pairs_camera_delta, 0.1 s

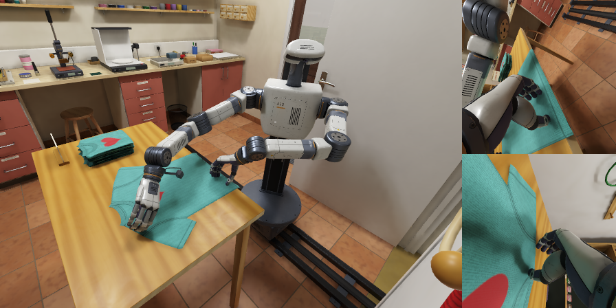R -304 221 736, -56 81 14, 47 45 -76, 50, tips 15 15 124, 21 79 125, 4 80 125, -12 80 122, -27 82 109. L -36 103 947, -35 88 31, 67 47 -58, 50, tips 15 -14 125, 21 -79 125, 4 -79 125, -12 -80 122, -27 -82 109. Base. Camera 625, 5 -83 -55

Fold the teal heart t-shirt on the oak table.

R: position x=+1 y=+1 z=-1 grip=+1 thumb thumb_x=+1 thumb_y=+0 thumb_z=+0 index index_x=-1 index_y=+0 index_z=+0 middle middle_x=+0 middle_y=+0 middle_z=+0 ring ring_x=+0 ring_y=+0 ring_z=+0 little little_x=+0 little_y=+0 little_z=+0 | L: position x=-1 y=+2 z=+1 rotation rx=+0.0 ry=+0.1 rz=+0.0 grip=+1 thumb thumb_x=+1 thumb_y=+0 thumb_z=+0 index index_x=+1 index_y=+0 index_z=+0 middle middle_x=+0 middle_y=-1 middle_z=+1 ring ring_x=+0 ring_y=+0 ring_z=+0 | base forward=+0 left=+0 turn_left=+0.0
